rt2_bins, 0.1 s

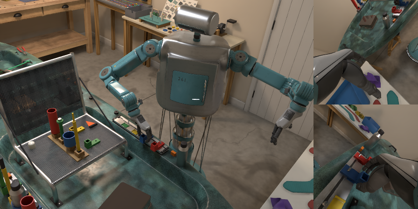R 374 -186 36, -3 1 -100, 54 84 -1, 44, tips 15 17 125, 24 76 126, 7 76 125. L 431 460 264, -23 20 -95, -73 61 31, 96, tips 15 12 123, 21 -106 124, 4 -106 125. Base. Camera 1565 93 1066, -82 -15 -55, -22 97 6

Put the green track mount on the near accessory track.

0 128 128 131 128 128 128 137 128 128 128 128 128 128 128 128 128 128 128 128 128 128 128 0 128 128 128 128 128 128 128 128 128 128 128 128
